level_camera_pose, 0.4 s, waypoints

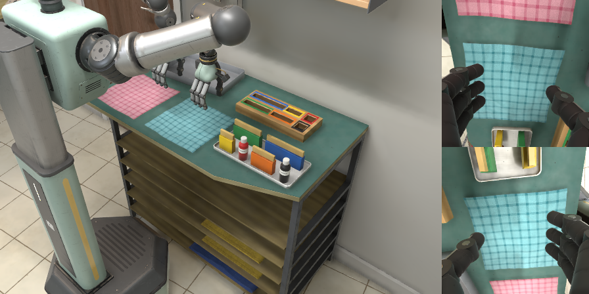R -46 852 1291, 1 100 0, -67 1 -75, 78, tips 0 -49 145, 23 47 146, 0 47 146, -23 47 146. L -196 848 1426, 0 100 0, 66 0 75, 78, tips 0 49 145, 23 -47 147, 0 -47 147, -23 -47 147. Base. Camera 1016, 0 64 77, 100 1 0
R489713573501600500433501425078t500500500i500500500m500500500r500500500 L451712607500600500566500575078t500500500i500500500m500500500r500500500 B500500500

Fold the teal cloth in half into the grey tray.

R484744571500600498433499425079 L449742602499600499566502575079
